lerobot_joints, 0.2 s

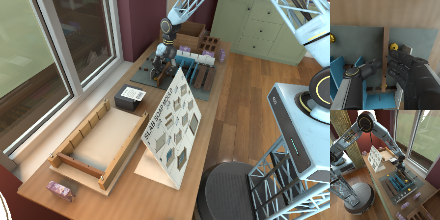R joints 44 52 6 92 -5 32 -24, 639 -472 76, 9 -2 -100, 97 -23 9, 18, tips 0 -22 176, 30 19 178, 0 20 178, -30 20 178. Torso joints 603. Base. Camera 549 500 726, 4 -70 -72, -99 -12 6
{"j1.pos": 44.5, "j2.pos": 51.8, "j3.pos": 6.3, "j4.pos": 92.2, "j5.pos": -4.7, "j6.pos": 31.9, "j7.pos": -23.7, "grip.pos": 12, "thumb_x.pos": 0.0, "thumb_y.pos": -22.0, "thumb_z.pos": 175.7, "index_x.pos": 30.3, "index_y.pos": 19.4, "index_z.pos": 178.0, "middle_x.pos": 0.0, "middle_y.pos": 19.5, "middle_z.pos": 178.1, "ring_x.pos": -30.3, "ring_y.pos": 20.0, "ring_z.pos": 177.8, "t1.pos": 602.9, "forward.pos": 0.0, "left.pos": 0.0, "turn_left.pos": 0.0}

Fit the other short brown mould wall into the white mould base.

{"j1.pos": 44.5, "j2.pos": 51.9, "j3.pos": 6.3, "j4.pos": 92.2, "j5.pos": -4.7, "j6.pos": 31.7, "j7.pos": -23.7, "grip.pos": 12, "thumb_x.pos": 0.0, "thumb_y.pos": -22.4, "thumb_z.pos": 176.1, "index_x.pos": 30.3, "index_y.pos": 20.2, "index_z.pos": 177.4, "middle_x.pos": 0.0, "middle_y.pos": 19.4, "middle_z.pos": 178.2, "ring_x.pos": -30.3, "ring_y.pos": 20.3, "ring_z.pos": 177.7, "t1.pos": 602.9, "forward.pos": 0.0, "left.pos": 0.0, "turn_left.pos": 0.0}
